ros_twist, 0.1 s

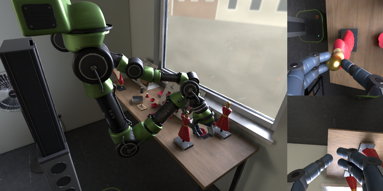R 477 -381 1188, 17 3 -98, -18 98 0, 7, tips 0 -13 145, 12 11 146, -12 11 147. L 672 -102 1075, -30 4 -95, 95 -12 -30, 18, tips 0 18 144, 12 -17 146, -12 -18 147. Base. Camera -54 -763 1737, 45 75 -49, 85 -52 -2

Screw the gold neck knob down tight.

right_twist: {linear: {x: 0.000, y: 0.000, z: 0.000}, angular: {x: 0.00, y: 0.00, z: 0.00}}
right_gripper: {position: 0.007}
right_thumb: {thumb_x: 0.000, thumb_y: 0.000, thumb_z: 0.000}
right_index: {index_x: 0.000, index_y: 0.000, index_z: 0.000}
right_middle: {middle_x: 0.000, middle_y: 0.000, middle_z: 0.000}
left_twist: {linear: {x: 0.000, y: 0.000, z: 0.000}, angular: {x: 0.00, y: 0.00, z: 0.00}}
left_gripper: {position: 0.025}
left_thumb: {thumb_x: 0.000, thumb_y: 0.025, thumb_z: 0.001}
left_index: {index_x: 0.000, index_y: -0.030, index_z: -0.002}
left_middle: {middle_x: 0.000, middle_y: -0.029, middle_z: -0.003}
cmd_vel: {linear: {x: 0.000, y: 0.000}, angular: {z: 0.00}}
